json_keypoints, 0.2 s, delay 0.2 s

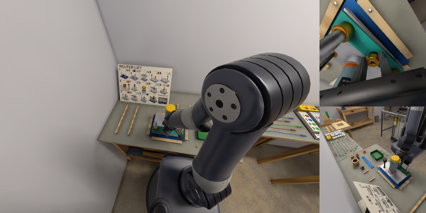R 329 158 76, 27 9 -96, -86 46 -20, 28. Base. Head 9 52. Camera 15 165 707, 61 9 -79, 15 -99 0
{"arm": {"points": [296.6, 147.9, 191.5, 349.7, 147.0, 81.2, 307.8, 169.4, 71.5]}, "base": [0.0, 0.0, 0.000], "head": [0.150, 0.907]}

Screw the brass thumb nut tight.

{"arm": {"points": [296.8, 147.8, 192.1, 354.3, 144.5, 82.9, 303.8, 171.5, 71.1]}, "base": [-0.2, -0.2, 0.000], "head": [0.148, 0.906]}
